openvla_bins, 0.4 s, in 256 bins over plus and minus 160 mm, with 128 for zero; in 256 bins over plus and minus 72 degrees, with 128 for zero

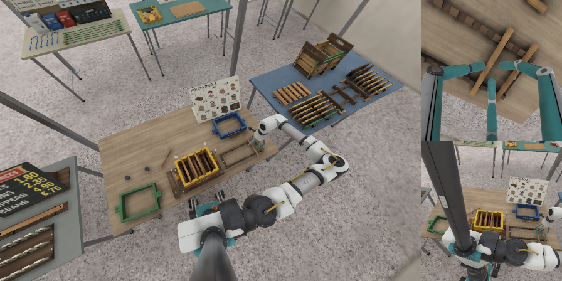R 338 32 1099, 0 44 90, 90 -40 19, 28, tips 0 -21 200, 18 11 200, -18 10 200. Base. Camera 1053, -1 -44 -90

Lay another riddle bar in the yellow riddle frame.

128 130 131 128 128 128 41 128 128 128 128 128 128 128 128 128 128 128 128
